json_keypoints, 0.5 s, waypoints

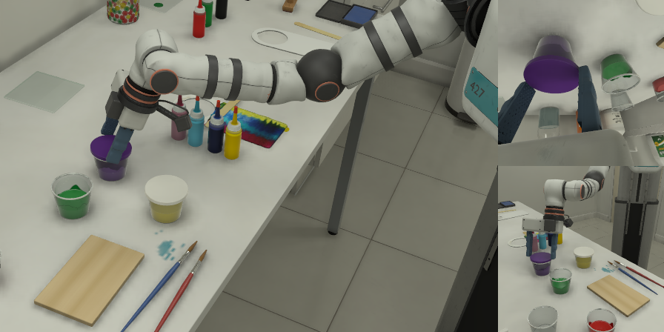R 601 -328 70, 36 -2 -93, 9 100 1, 73. Camera 786 664 839, -32 -72 -61, -93 34 9
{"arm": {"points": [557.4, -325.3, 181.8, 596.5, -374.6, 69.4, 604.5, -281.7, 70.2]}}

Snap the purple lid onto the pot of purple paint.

{"arm": {"points": [564.7, -327.9, 171.9, 596.2, -369.3, 55.9, 603.7, -285.8, 58.5]}}
